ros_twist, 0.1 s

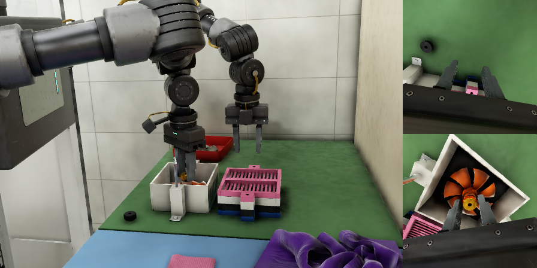R 423 72 66, 0 0 -100, -62 78 0, 31. L 583 206 82, 0 0 -100, 99 -17 0, 46. Base. Camera 501 -851 419, -4 96 -27, 100 3 -5

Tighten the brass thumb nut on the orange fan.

right_twist: {linear: {x: 0.002, y: 0.000, z: -0.004}, angular: {x: 0.00, y: 0.00, z: 1.99}}
right_gripper: {position: 0.034}
left_twist: {linear: {x: 0.000, y: 0.000, z: 0.000}, angular: {x: 0.00, y: 0.00, z: 0.00}}
left_gripper: {position: 0.046}
cmd_vel: {linear: {x: 0.000, y: 0.000}, angular: {z: 0.00}}
